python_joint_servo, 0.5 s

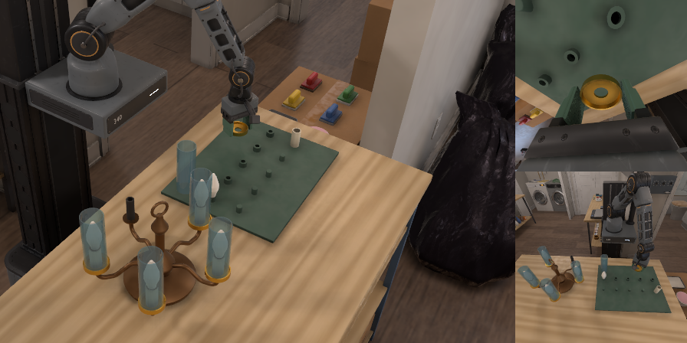R joints -24 40 111 0 28 49, 446 175 84, 1 0 -100, -42 -91 -1, 60. Torso joints 588. Base. Camera 1190 -1239 1259, -33 69 -64, 87 49 9
arm.servo_j([-0.425, 0.694, 1.944, -0.003, 0.495, 0.858])
arm.gripper.move(0.060)
torso.move(0.588)
base.move(0.000, 0.000, 0.000)

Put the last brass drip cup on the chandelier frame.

arm.servo_j([-0.218, 0.424, 2.084, -0.006, 0.624, 0.702])
arm.gripper.move(0.053)
